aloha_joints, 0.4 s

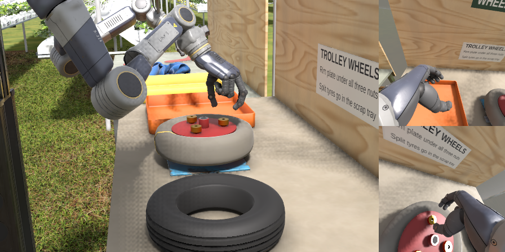R joints 17 36 -63 96 -3 -101 75, 499 -77 153, 2 5 -100, 86 -50 -1, 45, tips 15 17 124, 24 77 125, 6 77 125, -10 40 66, -21 39 59. L joints 95 30 -68 109 65 -71 18, 463 295 239, 23 -64 -73, -96 -28 -6, 63, tips 15 -8 124, 21 -86 125, 4 -86 125, -12 -87 122, -28 -89 109. Torso joints 717. Base. Camera 286 -1257 457, 9 95 -29, 99 -11 -3
[1.666, 0.522, -1.192, 1.900, 1.141, -1.235, 0.308, 0.66, 0.015, -0.008, 0.124, 0.021, -0.086, 0.125, 0.004, -0.086, 0.125, -0.012, -0.087, 0.122, -0.028, -0.089, 0.109, 0.288, 0.627, -1.099, 1.682, -0.053, -1.764, 1.317, 0.47, 0.015, 0.017, 0.124, 0.024, 0.077, 0.125, 0.006, 0.077, 0.125, -0.010, 0.040, 0.066, -0.021, 0.039, 0.059, 0.717, 0.000, 0.000, 0.000]

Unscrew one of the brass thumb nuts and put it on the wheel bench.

[1.667, 0.521, -1.192, 1.900, 1.142, -1.235, 0.308, 0.66, 0.015, -0.007, 0.124, 0.021, -0.086, 0.125, 0.004, -0.086, 0.125, -0.012, -0.087, 0.122, -0.028, -0.089, 0.110, 0.213, 0.643, -1.099, 1.623, -0.077, -1.816, 1.372, 0.48, 0.015, 0.016, 0.124, 0.024, 0.078, 0.126, 0.006, 0.077, 0.125, -0.010, 0.040, 0.066, -0.021, 0.039, 0.060, 0.717, 0.000, 0.000, 0.000]
